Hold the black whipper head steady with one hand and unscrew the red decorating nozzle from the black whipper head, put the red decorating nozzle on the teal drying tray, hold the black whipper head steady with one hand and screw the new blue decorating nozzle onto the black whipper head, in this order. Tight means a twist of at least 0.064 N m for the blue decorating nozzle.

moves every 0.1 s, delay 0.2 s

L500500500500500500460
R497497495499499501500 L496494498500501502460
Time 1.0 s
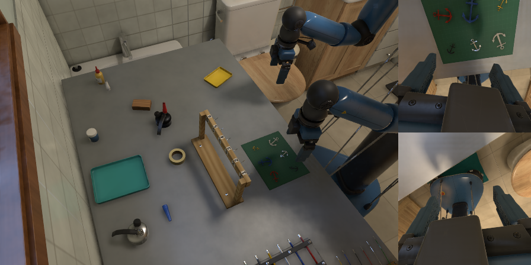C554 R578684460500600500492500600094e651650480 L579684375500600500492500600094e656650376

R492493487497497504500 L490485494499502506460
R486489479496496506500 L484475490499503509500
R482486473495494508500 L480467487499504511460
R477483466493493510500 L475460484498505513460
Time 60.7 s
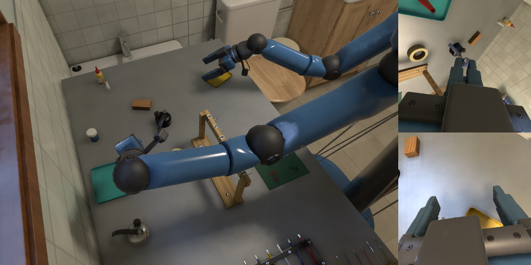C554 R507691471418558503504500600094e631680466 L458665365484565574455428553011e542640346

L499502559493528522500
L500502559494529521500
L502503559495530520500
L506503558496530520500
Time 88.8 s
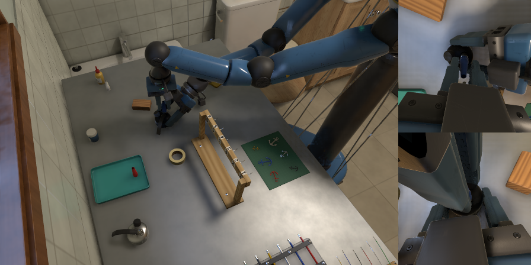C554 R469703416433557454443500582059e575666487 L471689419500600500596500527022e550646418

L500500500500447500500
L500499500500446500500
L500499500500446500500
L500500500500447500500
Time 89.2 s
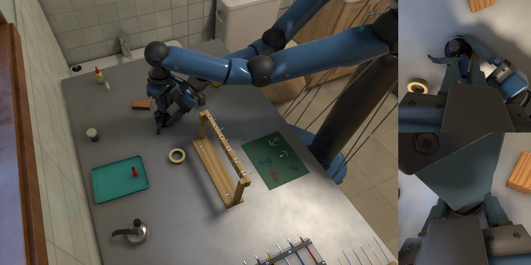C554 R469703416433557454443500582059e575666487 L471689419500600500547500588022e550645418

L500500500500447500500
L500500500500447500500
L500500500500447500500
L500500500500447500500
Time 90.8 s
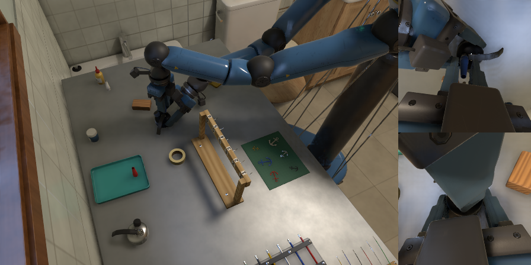C554 R469703416433557454443500582059e575666487 L471689419500600500465500406022e550645418

hold
hold
L500500500499504500500
L500500500499523500500
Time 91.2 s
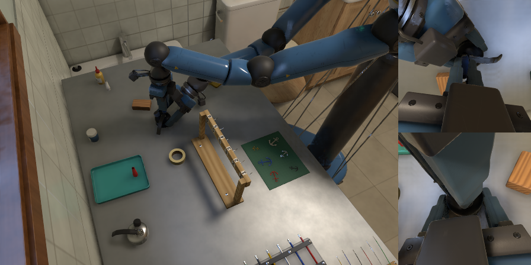C554 R469703416433557454443500582059e575666487 L471689419500600500473500404012e550645418

L500500500500543500500
L500500500500551500500
L500500500500553500500
L500500500500554500500
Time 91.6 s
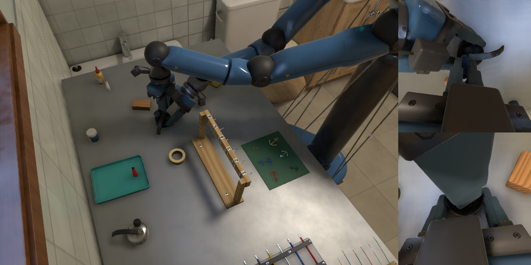C554 R469703416433557454443500582059e575666487 L471689419500600500442500419012e550645418

L500500500500553500500
L500500500500553500500
L500500500500553500500
L500500500500553500500
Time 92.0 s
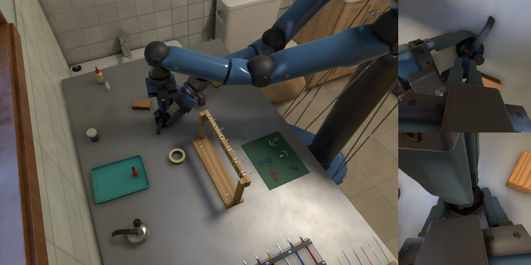C554 R469703416433557454443500582059e575666487 L471689419500600500401500486012e550645418

L500500500500554500500
L500500500500554500500
L501500500500553500500
L501500500500553500500
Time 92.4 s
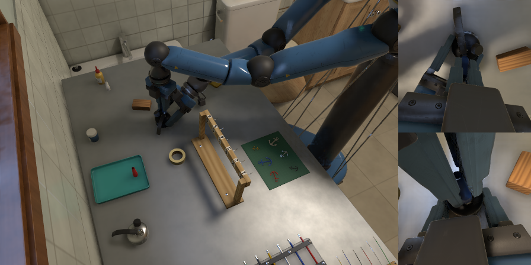C554 R469703416433557454443500582059e575666487 L471689419500600500423500563012e550645418

L501500500500553500500
L500500500500553499500
L500500500500554499500
L500500500500554500500
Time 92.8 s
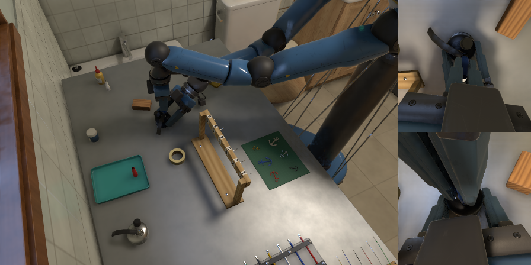C554 R469703416432557454443500582059e575666487 L471689419499600500493500600012e550646418

L501500500500553500500
L500500500500553500500
L500500500500553500500
L500500499500553500500
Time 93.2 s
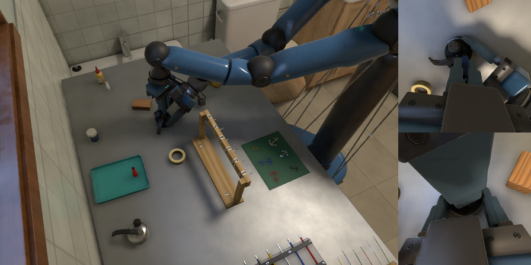C554 R469703416433557454443500582059e575666487 L471690419500600500568500573012e550645418

L500500499500554500500
L500500499500554500500
L500500500500553500500
L500500500500553500500
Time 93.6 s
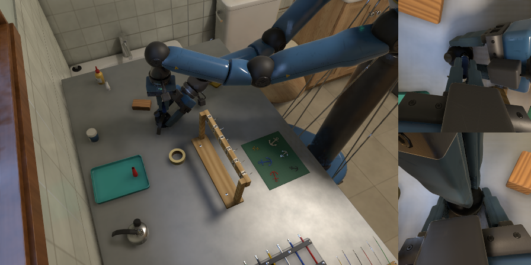C554 R469703416433558454443500582059e575666487 L471690419500600500600500500012e550645418

L500500500500553500500
L500500500500553500500
L500500500500550500510
L500500500500531500500
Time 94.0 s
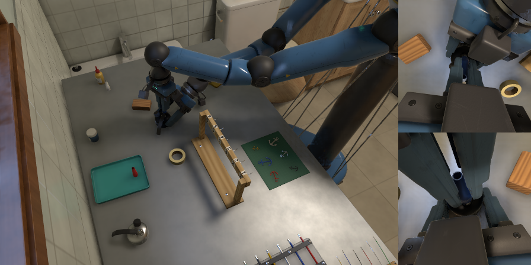C554 R469703416433558454443500582059e575666487 L471690419500600500568500427012e550645418

hold
hold
L500500500500500500500
hold
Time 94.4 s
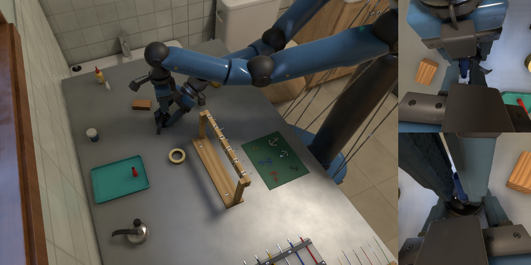C554 R469703416433557454443500582059e575666487 L471690419500600500527500404022e550645418

hold
L500499500500477500500
L500499500499454500500
L500500500499447500500
L500500500500447500500
L500500500500447500500
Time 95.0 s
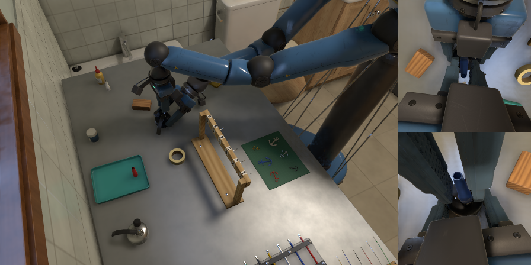C554 R469703416433557454443500582059e575666487 L471689418500600500558500418022e550645418

L500500500500447500500
L500500500500447500500
L501500500500447500500
L501500500500446500500
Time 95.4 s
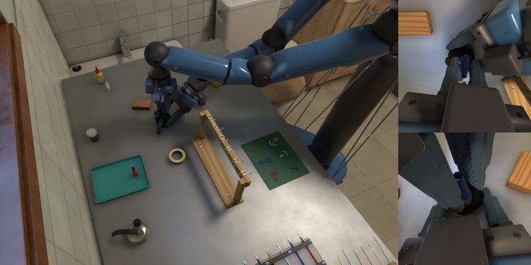C554 R469703416433557454443500582059e575666487 L471690419500600500599500486022e549645418

L500500500500446500500
L500500500500447500500
L500499500500447500500
L500499500500447500500
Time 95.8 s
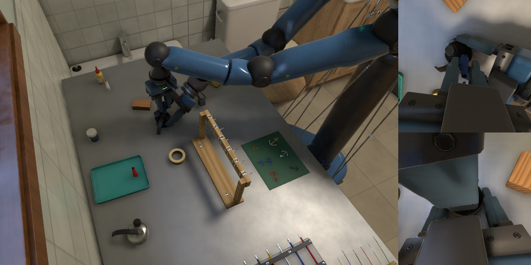C554 R469703416433557454443500582059e575666487 L471690418500600500577500563022e550645418

L500500500500447500500
L500500500500447500500
L500500500500447500500
L500500500500446500500
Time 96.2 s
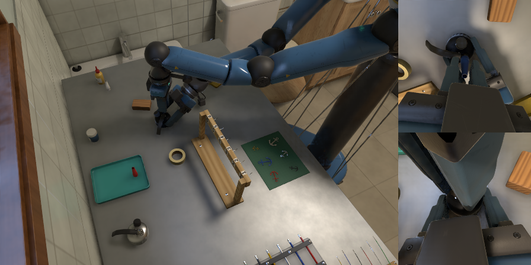C554 R469703416433557454443500582059e575666487 L471689418500600500507500600022e550645418

L500500500500447500500
L500500500500447500500
L500500500500446500500
L500499500500447500500
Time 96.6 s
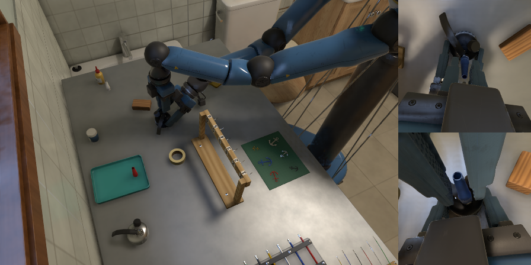C554 R469703416433557454443500582059e575666487 L471690418500600500432500573022e550645418

L500499500500447501500
L500500500500447501500
L500500501500447500500
L500500501500446500500
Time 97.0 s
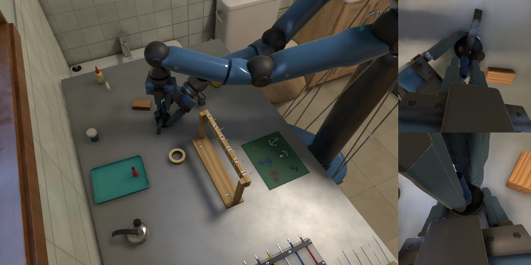C554 R469703416433557454443500582059e575666487 L471689418500600500400500500022e550645418

L500500500500446500500
L500500500500447500500
L500500500500451500492
L500500500500470500500
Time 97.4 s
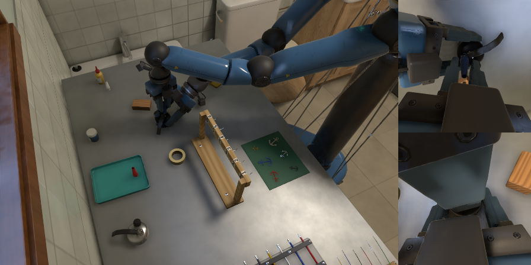C554 R469703416433557454443500582059e575666487 L471690419500600500432500427022e550645418

L500500500500489500500
hold
L500500500500500500494
hold
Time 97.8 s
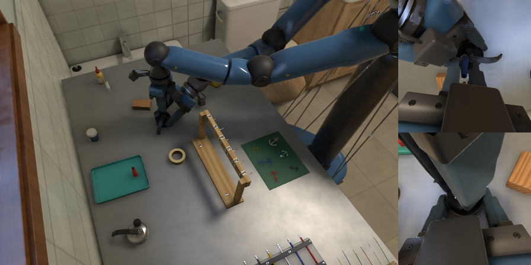C554 R469703416433557454443500582059e575666487 L471690419500600500473500404014e549645418

L500500500500505500500
L500500500500525500500
L500500500500545500495
L500500500500554500500
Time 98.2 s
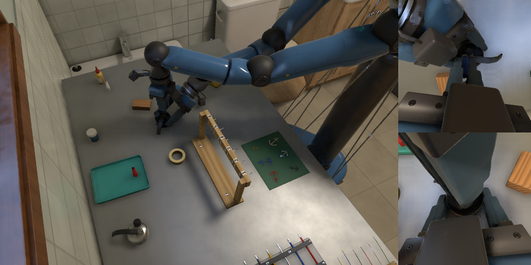C554 R469703416433557454443500582059e575666487 L471690419500600500470500404012e549645418

L500500500500556500500
L500500500500557500500
L500500499500557500500
L500500499500556500500
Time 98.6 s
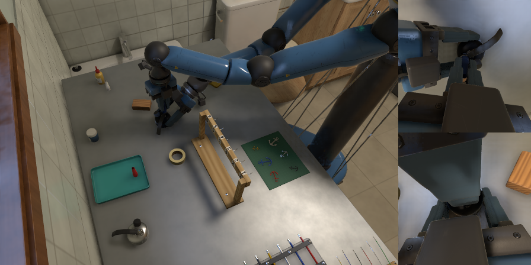C554 R469703416433557454443500582059e575666487 L471690419500600500412500452012e550645418

L500500499500556500500
L500500500500557500500
L500500500500556500500
L500500500499556500500
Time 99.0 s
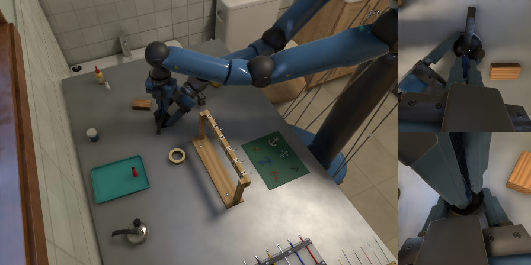C554 R469703416433557454443500582059e575666487 L471690419500600500407500536012e550645418

L500500500499557500500
L500500500500557500500
L500500500500556500500
L500500500499556500500
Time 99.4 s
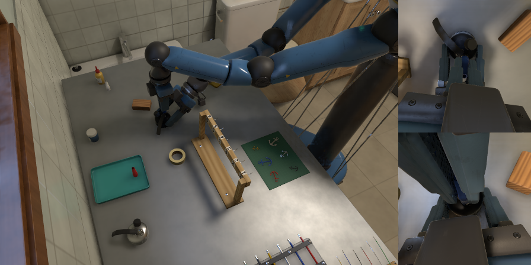C554 R469703416433557454443500582059e575666487 L471690419500600500467500594012e550646418

L500500500499557500500
L500500500500557500500
L500500500500556500500
L500500500499556500500
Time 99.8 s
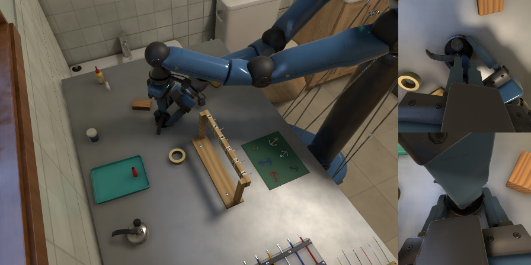C554 R469703416433557453443500582059e575666487 L471690419500600500551500586012e550645418

L500500500499556500500
L500500500500557500500
L500500500500556500500
L500500500500549500500
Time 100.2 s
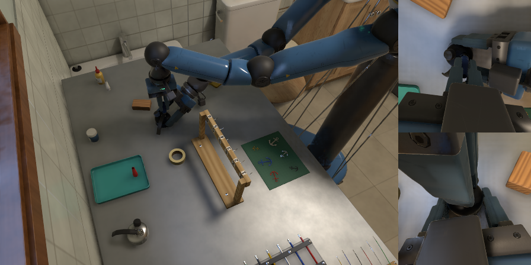C554 R469703416432557454443500582059e575666487 L471690419500600500598500518012e550645418

L500499500500541500500
L500499500500534500500
L500500500500528500500
L500500500500516500500
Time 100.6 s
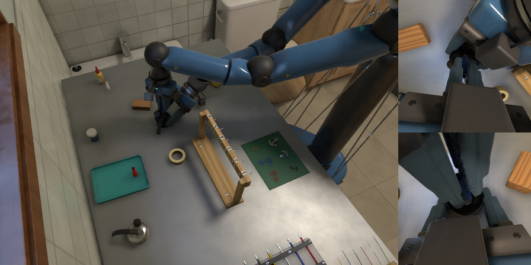C554 R469703416432557454444500583059e575666487 L471690419500600500584500446012e550645418

hold
L500500500500501500500
hold
L500500500500504500500
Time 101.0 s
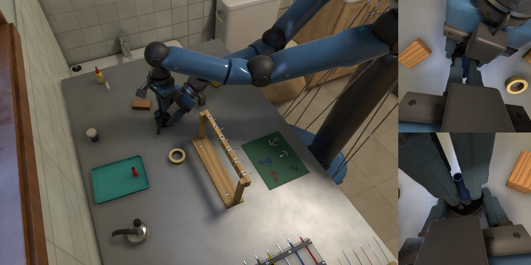C554 R469703416432557454444500583059e575666487 L471690419500600500568500426012e550645418

L500500500500523500500
L500500500500539500500
L501500500500528500500
L501500500500510500500
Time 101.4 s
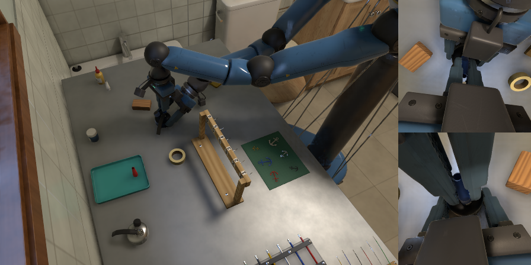C554 R469703416432557454444500583059e575666487 L471690419500600500556500417012e550645418

hold
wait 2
R500500500500500500510 L500500500500500500512
R500500500500500500509
hold
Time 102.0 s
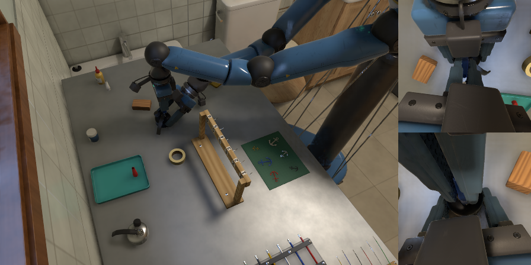C554 R469703416432557454444500583059e575666487 L471690419500600500534500406012e550645418

hold
L500500500
hold
R505498503500500500507 L500493500
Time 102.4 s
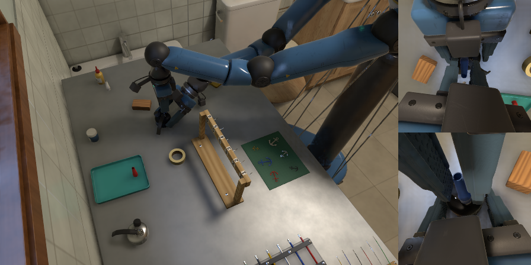C554 R469703416432557454444500583068e575666487 L471690419500600500534500406024e550645418

R515494509 L500482500
R523490515500500500526 L500471500500500502503
R527487518 L499465501500500506500
R525486517 L499467501500500508500
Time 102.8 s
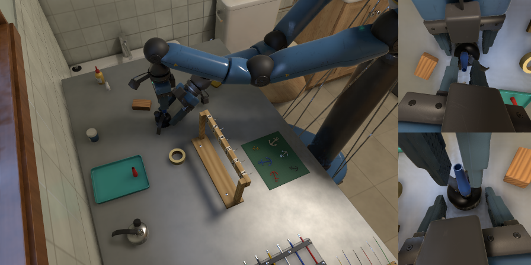C554 R473702418433558454444500583076e578670489 L471685418499600500534500406024e549644418

R519488513 L499475500500500508500
R511492508 L498485499500500506500
L498494499
R500500500
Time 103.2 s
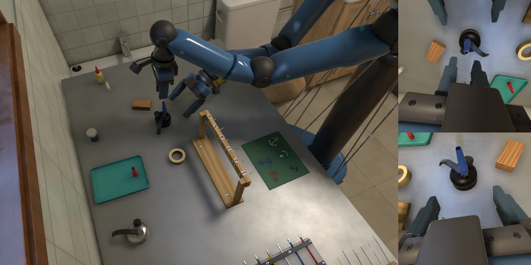C554 R483696425432558454444500583094e587679495 L470672419488599500533504406027e550646418

hold
hold
hold
hold
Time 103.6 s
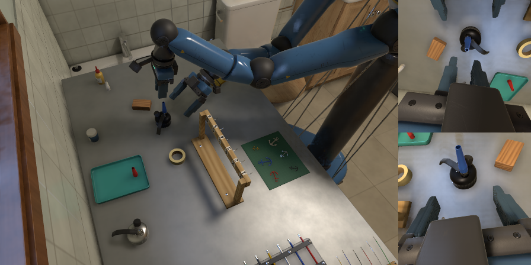C554 R483696425432558454444500583094e588680496 L470671418487599500533504406027e550646418

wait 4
R500499501
hold
hold
hold
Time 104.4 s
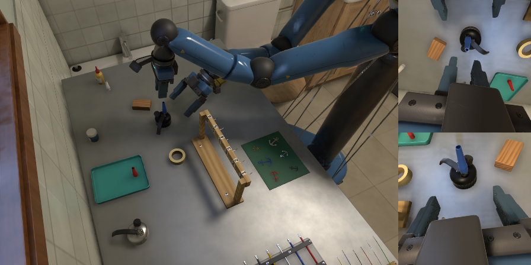C554 R483696425432558454444500583094e588680496 L470671419487599500533504406027e550646418

hold
hold
hold
hold
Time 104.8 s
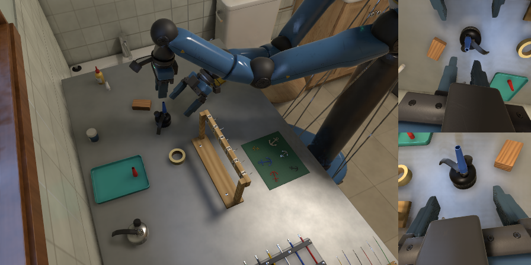C554 R483696426432558454444500583094e588680496 L470671419487599500533504406027e550646418

hold
hold
hold
hold
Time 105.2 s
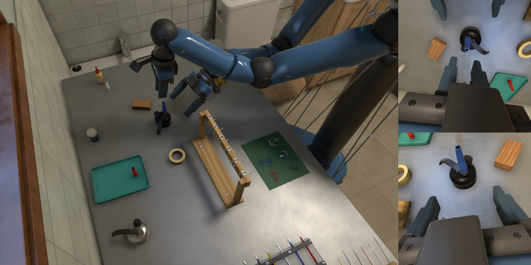C554 R483696426432558454444500583094e588680496 L470671419487599500533504406027e550646418

done
